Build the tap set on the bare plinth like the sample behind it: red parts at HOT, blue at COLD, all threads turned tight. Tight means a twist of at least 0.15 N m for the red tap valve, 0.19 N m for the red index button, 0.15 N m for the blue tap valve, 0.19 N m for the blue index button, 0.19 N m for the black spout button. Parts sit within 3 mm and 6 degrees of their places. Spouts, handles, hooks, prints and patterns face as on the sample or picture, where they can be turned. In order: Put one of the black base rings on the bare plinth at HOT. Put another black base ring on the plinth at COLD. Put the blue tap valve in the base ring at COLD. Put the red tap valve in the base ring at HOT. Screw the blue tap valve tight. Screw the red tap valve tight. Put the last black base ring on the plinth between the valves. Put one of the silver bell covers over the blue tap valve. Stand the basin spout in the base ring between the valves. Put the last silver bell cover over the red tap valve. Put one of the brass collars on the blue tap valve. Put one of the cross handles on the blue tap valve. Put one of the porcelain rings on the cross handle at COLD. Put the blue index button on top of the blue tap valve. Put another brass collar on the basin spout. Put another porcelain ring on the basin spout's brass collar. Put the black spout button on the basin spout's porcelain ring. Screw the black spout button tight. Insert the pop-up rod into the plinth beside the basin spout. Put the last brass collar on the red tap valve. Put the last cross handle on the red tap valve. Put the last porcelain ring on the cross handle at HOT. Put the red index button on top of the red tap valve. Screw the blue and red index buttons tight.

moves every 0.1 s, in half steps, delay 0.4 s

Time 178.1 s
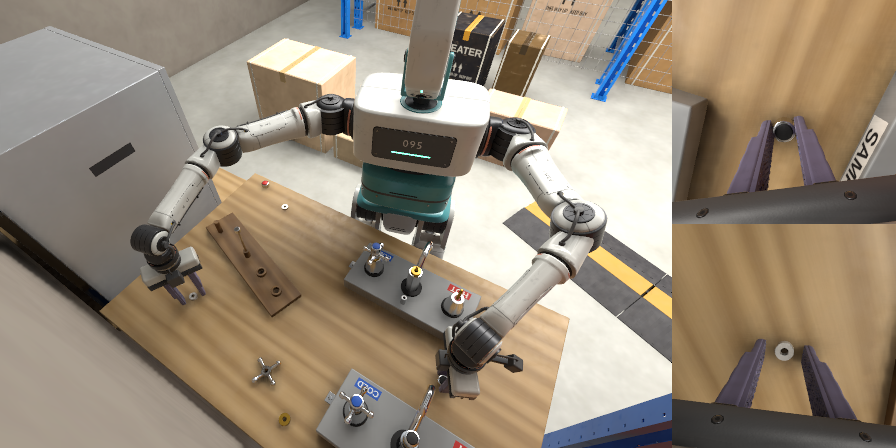C551 R393717360500600500587500549044e422640429 L558717303500600500491500400026e613632351

hold
R502486499
R508470500
R535458500500498500500
R566454500502494499500
R592460501502488499500
R604470500501484498500
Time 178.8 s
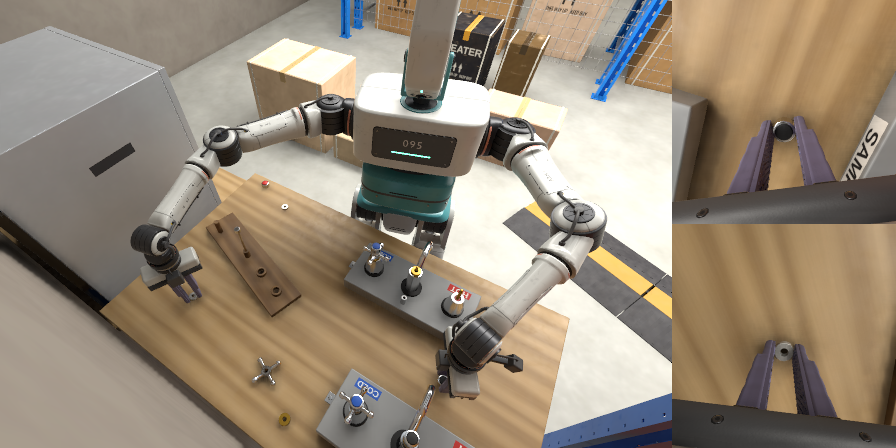C551 R394715360500600500587500549022e422639430 L558717303500600500491500400026e613632351

R606474501501476498500
R608474501499470498500e501482502
R610474500499466498500
R610476500501464498500
R610476500501464498500
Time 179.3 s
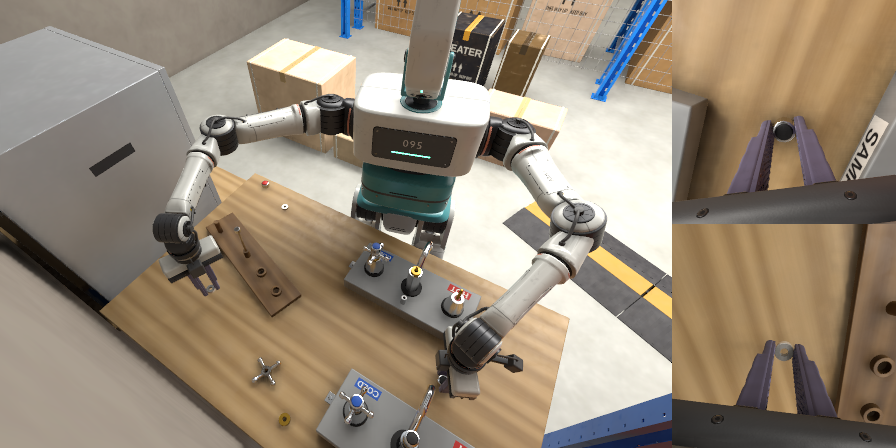C551 R415705360499600500581500558022e420634435 L558717303500600500491500400026e613632351

R610474500502464499500
R608474501502464499500
R608476501499466498500
R608476499499466498500e525478458
R608474501499464498500
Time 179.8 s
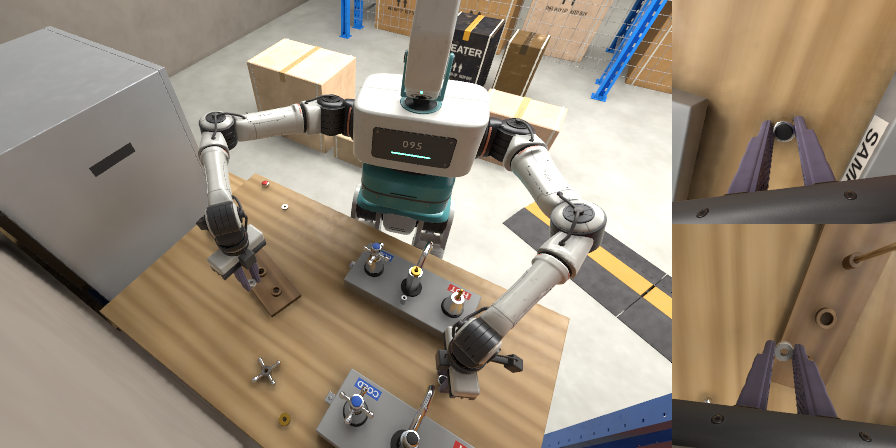C551 R442699360500600500561500579022e421631433 L558717303500600500491500400026e613632351

R608474501501464498500
R608476501502464499500
R608474499500464500500
R608474499499464498500
R608474501499466498500
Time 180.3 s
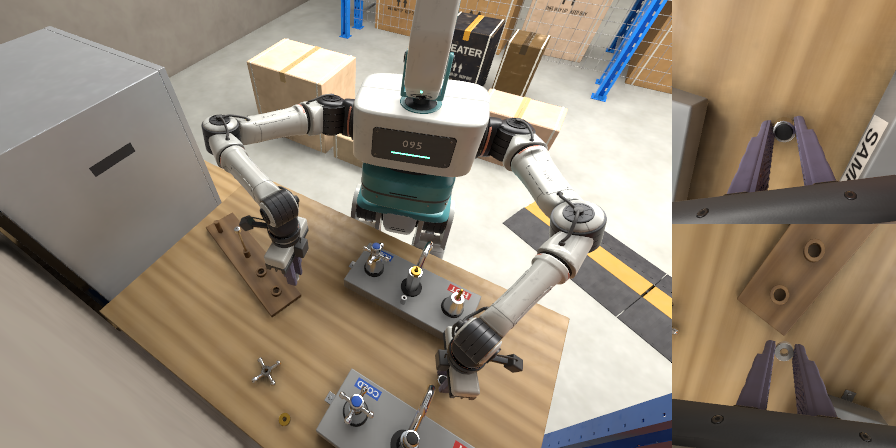C551 R475691361500600500528500596022e430626418 L558717303500600500491500400026e613632351

R608476501499466498500e564478449
R608476499500466500500
R608474499500466500500
R608474499499472498500
R606478501499478498500
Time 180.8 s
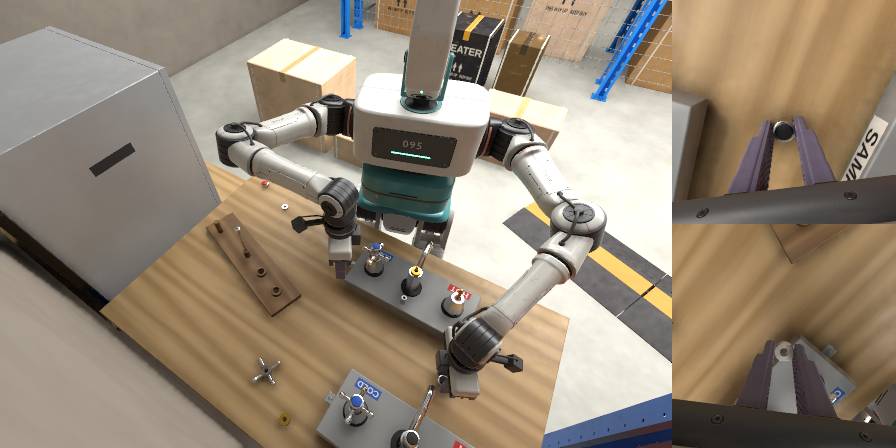C551 R501685360500600500498500600022e442622406 L558717303500600500491500400026e613632351

R604484500499486498500
R593492499499492498500
R564506499
R534516501
R513514501
